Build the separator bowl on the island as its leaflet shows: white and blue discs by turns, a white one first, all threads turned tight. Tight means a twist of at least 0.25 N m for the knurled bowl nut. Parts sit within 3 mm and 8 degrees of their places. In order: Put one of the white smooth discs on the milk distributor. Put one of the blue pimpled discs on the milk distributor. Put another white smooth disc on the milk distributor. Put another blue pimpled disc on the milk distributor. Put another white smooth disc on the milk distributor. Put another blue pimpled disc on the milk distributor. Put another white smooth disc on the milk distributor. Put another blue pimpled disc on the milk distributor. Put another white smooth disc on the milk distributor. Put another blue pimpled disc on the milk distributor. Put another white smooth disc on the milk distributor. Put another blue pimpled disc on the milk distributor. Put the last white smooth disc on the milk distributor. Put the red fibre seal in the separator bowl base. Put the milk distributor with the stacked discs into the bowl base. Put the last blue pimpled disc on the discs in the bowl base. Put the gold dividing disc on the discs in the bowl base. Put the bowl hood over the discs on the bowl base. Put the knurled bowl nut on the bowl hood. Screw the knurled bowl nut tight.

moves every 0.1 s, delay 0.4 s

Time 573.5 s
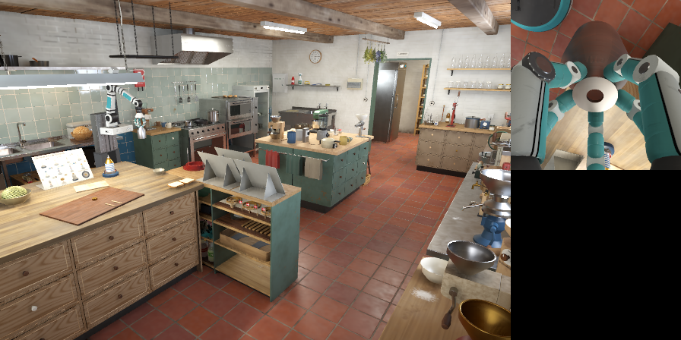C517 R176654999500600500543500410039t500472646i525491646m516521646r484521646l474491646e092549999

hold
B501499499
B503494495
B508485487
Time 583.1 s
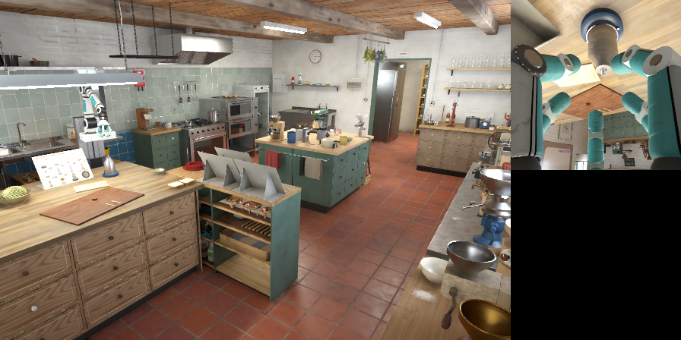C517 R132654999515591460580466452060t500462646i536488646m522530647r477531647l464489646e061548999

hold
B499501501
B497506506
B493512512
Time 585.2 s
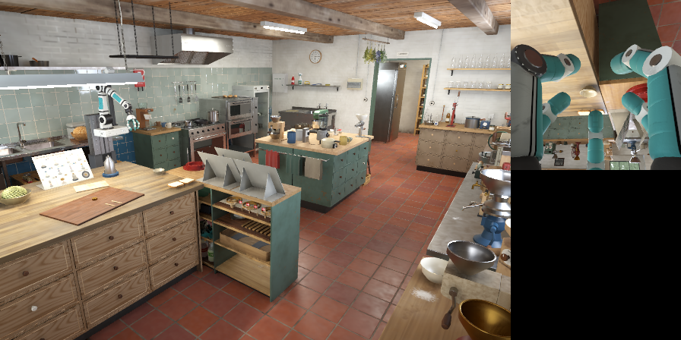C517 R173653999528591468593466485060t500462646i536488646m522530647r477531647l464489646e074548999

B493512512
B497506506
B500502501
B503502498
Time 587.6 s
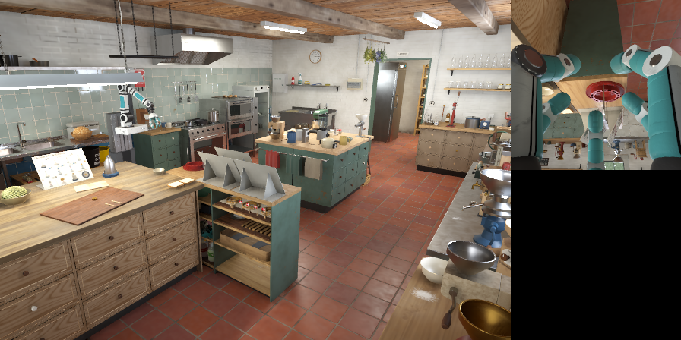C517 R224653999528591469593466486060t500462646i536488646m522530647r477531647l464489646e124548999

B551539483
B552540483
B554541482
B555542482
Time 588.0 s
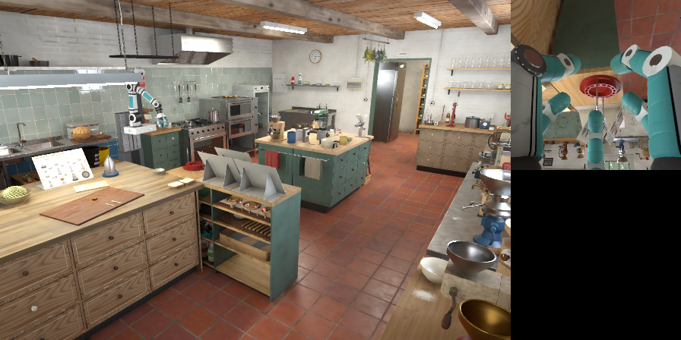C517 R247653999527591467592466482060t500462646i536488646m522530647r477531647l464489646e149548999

B556543482
B557543481
B557543481
B558544481
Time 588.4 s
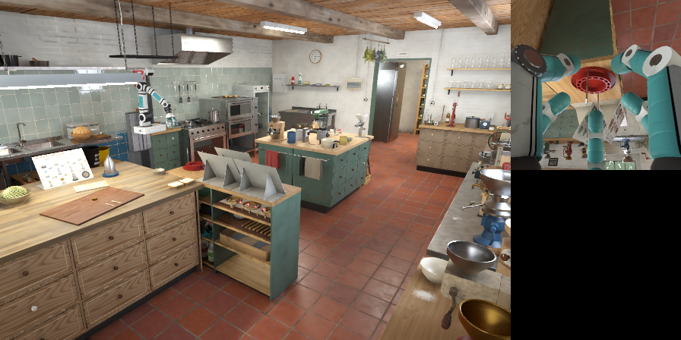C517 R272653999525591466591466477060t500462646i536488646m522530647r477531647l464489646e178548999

B559545480
B559545480
B559545481
B559546481
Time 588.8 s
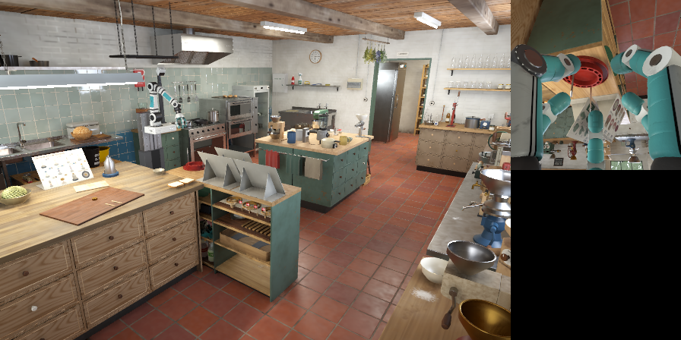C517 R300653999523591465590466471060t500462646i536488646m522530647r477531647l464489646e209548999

B560546480
B560545480
B559545480
B558545480
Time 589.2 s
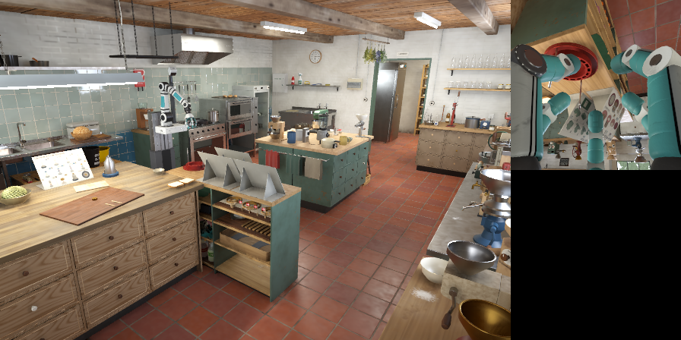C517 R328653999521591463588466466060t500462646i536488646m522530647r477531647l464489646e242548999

B558544481
B558544481
B557543481
B556542481
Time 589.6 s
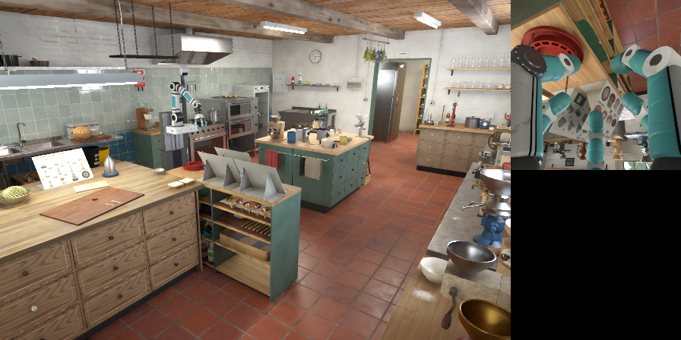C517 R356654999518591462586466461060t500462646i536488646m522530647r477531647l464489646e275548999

B555542482
B553541483
B552540483
B551539483
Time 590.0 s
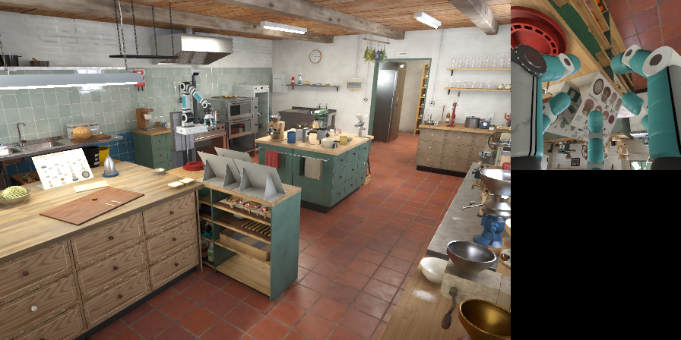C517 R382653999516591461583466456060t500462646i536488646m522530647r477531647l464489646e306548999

B550538483
B548537484
B546536485
B544534485
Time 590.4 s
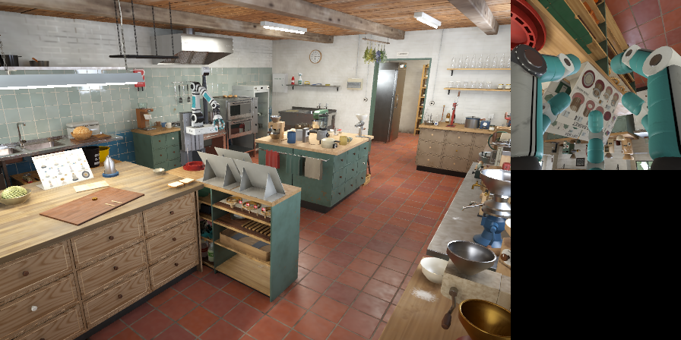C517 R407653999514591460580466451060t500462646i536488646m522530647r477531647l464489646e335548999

B543533485
B541531486
B539530487
B536528488
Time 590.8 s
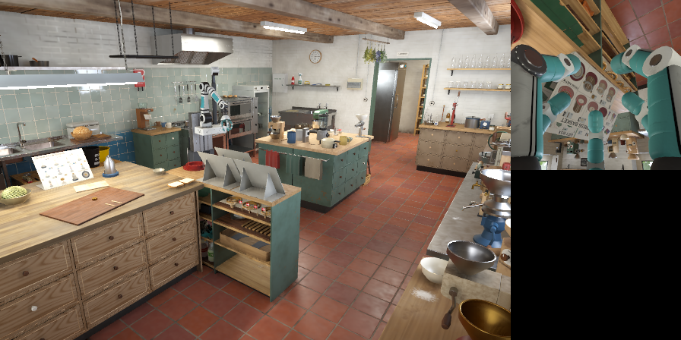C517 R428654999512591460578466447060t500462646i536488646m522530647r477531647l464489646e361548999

B534526489
B532525490
B529523490
B527521491
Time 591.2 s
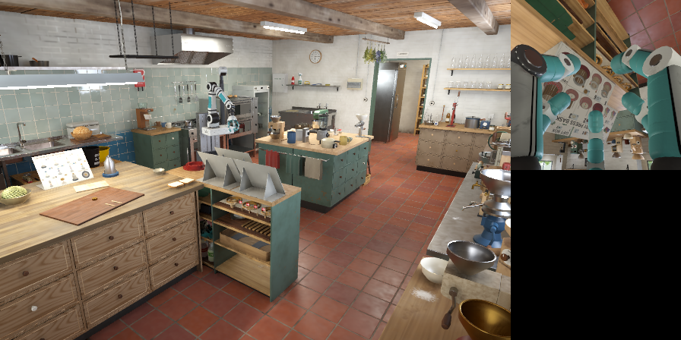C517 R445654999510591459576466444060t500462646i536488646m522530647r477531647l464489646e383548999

B525519492
B522517493
B519515493
B516513494
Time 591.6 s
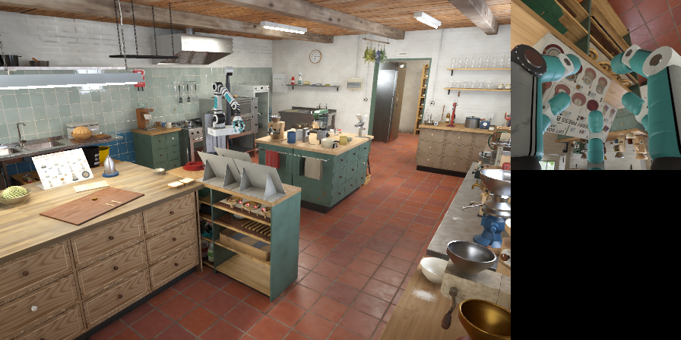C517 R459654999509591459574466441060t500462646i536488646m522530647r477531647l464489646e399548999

B514511495
B512509496
B509507497
B506505498
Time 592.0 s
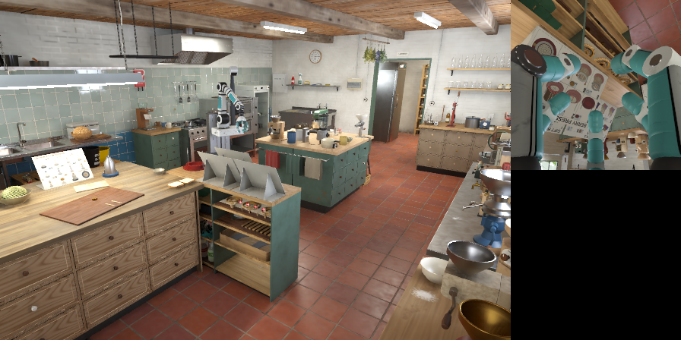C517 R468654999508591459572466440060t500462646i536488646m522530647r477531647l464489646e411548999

hold
B501501500
B502501500
B504502500
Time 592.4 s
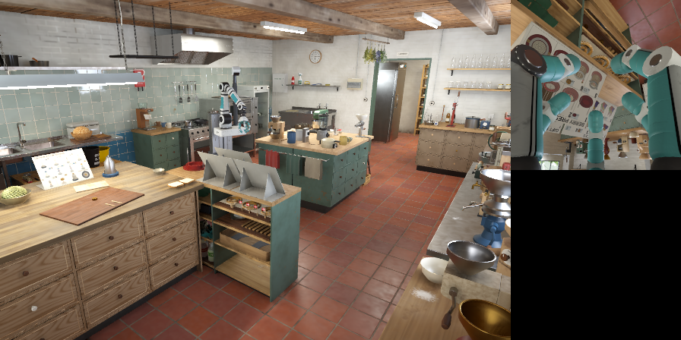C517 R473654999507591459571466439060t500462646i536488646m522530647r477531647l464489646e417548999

B507504500
B510505499
B512506499
B514507499
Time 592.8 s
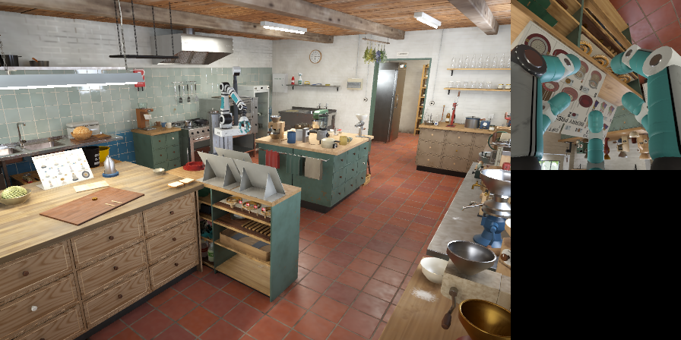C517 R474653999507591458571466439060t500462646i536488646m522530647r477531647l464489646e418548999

B517509499
B519510499
B521511499
B523512499
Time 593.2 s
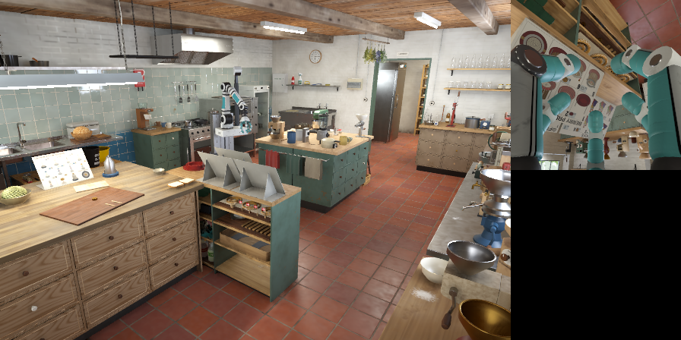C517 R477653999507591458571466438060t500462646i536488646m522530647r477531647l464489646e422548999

B526513499
B528515498
B530516498
B532517498
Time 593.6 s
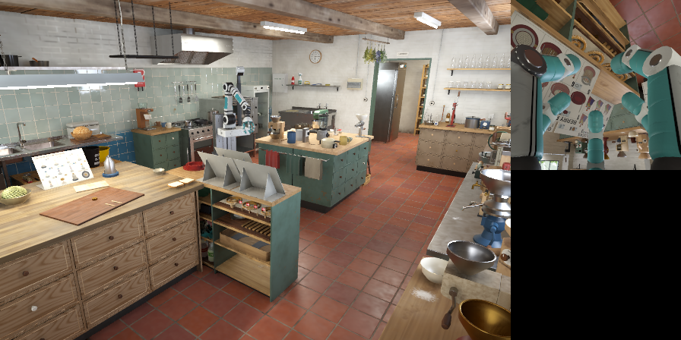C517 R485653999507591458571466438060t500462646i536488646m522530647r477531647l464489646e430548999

B534517498
B536518498
B538520498
B540521497
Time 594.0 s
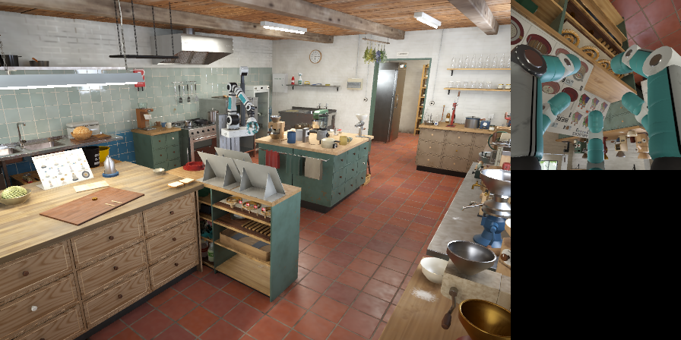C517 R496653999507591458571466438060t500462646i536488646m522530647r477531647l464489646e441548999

B542522497
B544522498
B545523497
B547524497
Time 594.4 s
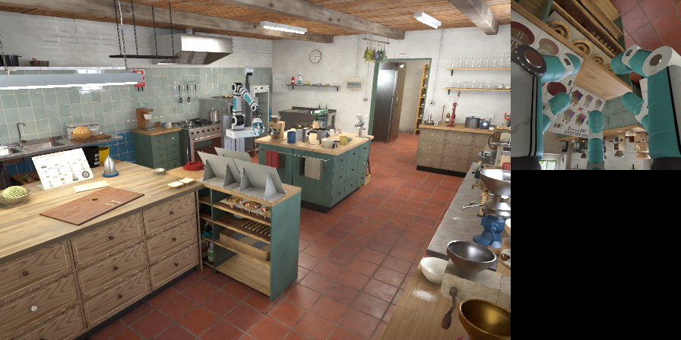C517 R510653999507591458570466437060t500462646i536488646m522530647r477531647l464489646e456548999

B548525497
B549526497
B551526497
B552527497
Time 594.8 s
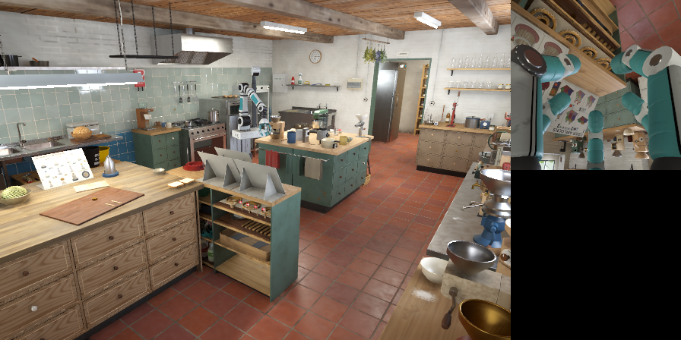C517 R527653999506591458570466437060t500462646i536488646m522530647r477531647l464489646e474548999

B553527497
B554528497
B555529497
B556529496
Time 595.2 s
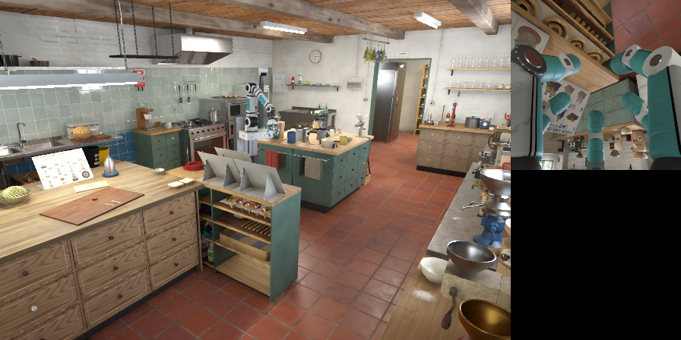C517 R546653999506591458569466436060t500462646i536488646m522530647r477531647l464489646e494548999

B557529496
B557529497
B558530497
B558530496
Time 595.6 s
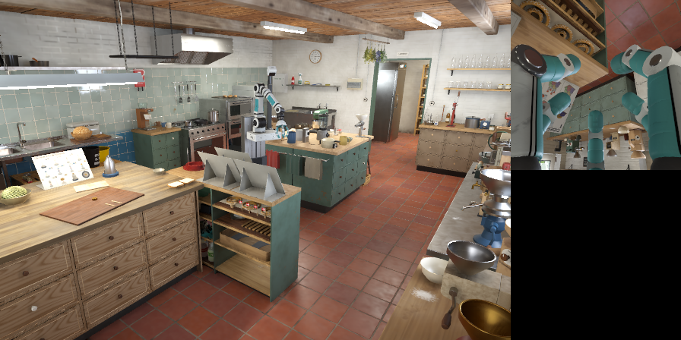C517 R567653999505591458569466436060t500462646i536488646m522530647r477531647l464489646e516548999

B559530496
B559530497
B559531497
B559531496
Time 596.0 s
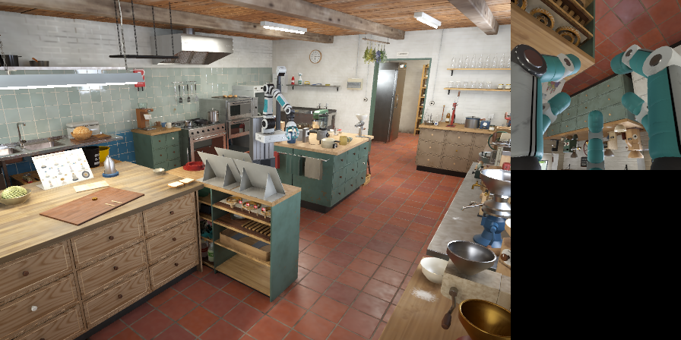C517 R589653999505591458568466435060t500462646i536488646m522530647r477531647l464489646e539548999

B559530496
B559530497
B558530497
B558530496
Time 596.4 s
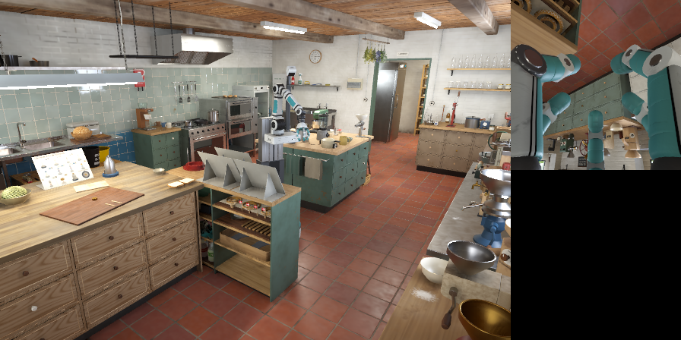C517 R612653981504591458567466434060t500462646i536488646m522530647r477531647l464489646e563548999

B558530496
B557529497
B556529497
B555529497
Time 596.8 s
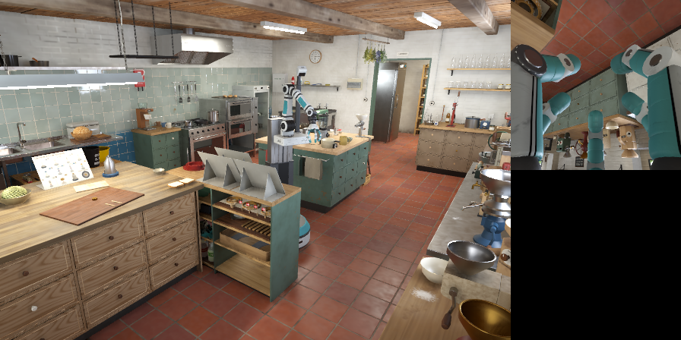C517 R634654962504591458566466433060t500462646i536488646m522530647r477531647l464489646e586548999

B555528497
B554527496
B553527496
B551527497
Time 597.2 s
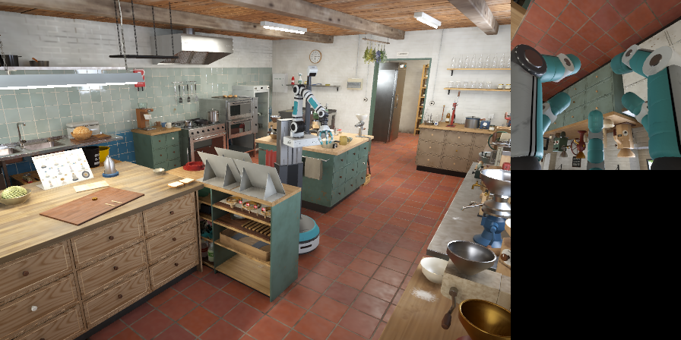C517 R655654944504591458566466433060t500462646i536488646m522530647r477531647l464489646e608548999

B550526497
B549525497
B547525497
B546524497
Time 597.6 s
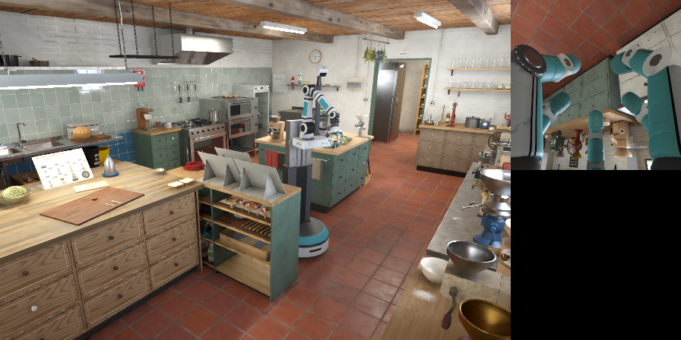C517 R675654926503591458565466432060t500462646i536488646m522530647r477531647l464489646e629548999

B544523498
B543522498
B541521497
B539520497
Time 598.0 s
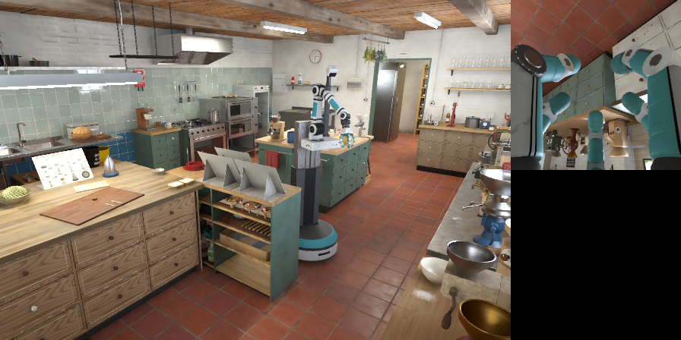C517 R693654910503591458564466431060t500462646i536488646m522530647r477531647l464489646e648548999

B537519498
B535518498
B533517498
B531516498
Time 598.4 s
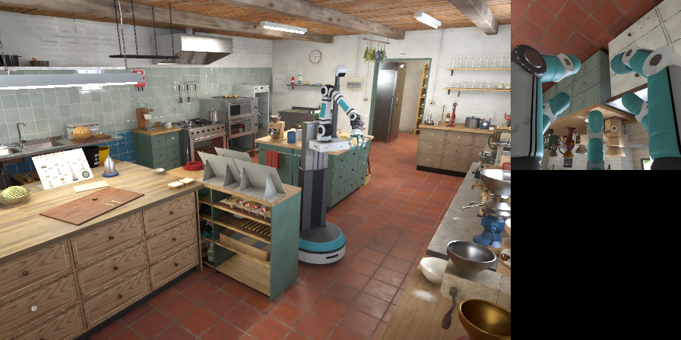C517 R709654896502591458564466431060t500462646i536488646m522530647r477531647l464489646e665548999

B530515499
B527514499
B525513498
B522512498
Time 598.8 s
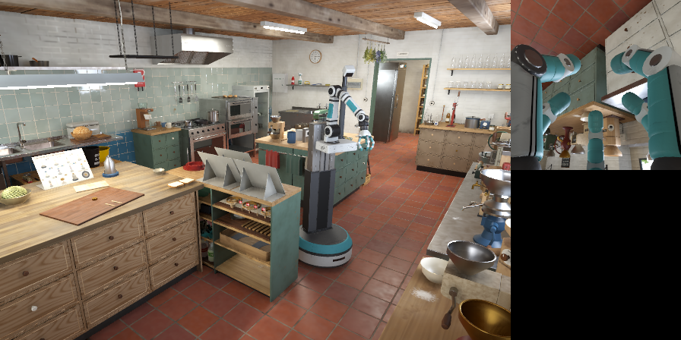C517 R721654884502591458563466430060t500462646i536488646m522530647r477531647l464489646e678548989

B520511499
B518509499
B516508499
B513507499
